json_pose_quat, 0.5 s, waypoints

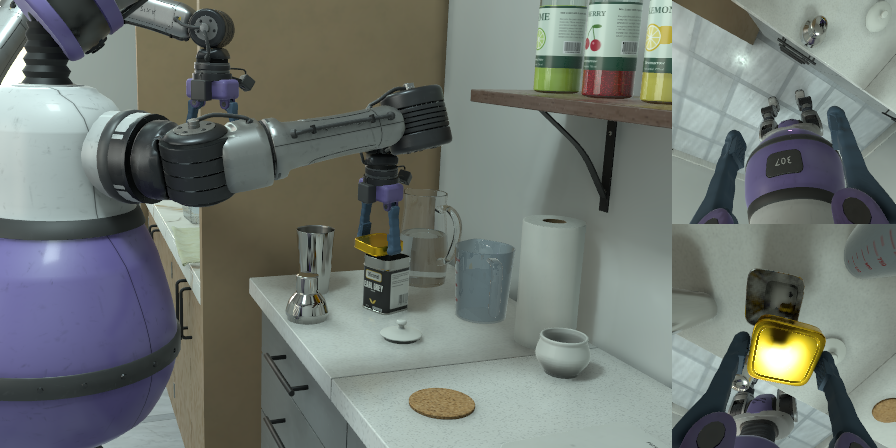R 583 -302 157, 8 4 -100, -46 -88 -7, 80. L 373 -56 344, 0 0 -100, 0 -100 0, 100. Camera -812 -880 519, 88 42 -21, 44 -90 3
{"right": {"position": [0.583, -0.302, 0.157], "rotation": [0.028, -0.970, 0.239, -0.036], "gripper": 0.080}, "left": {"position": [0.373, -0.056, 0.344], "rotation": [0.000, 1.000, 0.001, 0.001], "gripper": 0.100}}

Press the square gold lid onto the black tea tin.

{"right": {"position": [0.635, -0.300, 0.157], "rotation": [0.036, -0.978, 0.201, -0.052], "gripper": 0.071}}
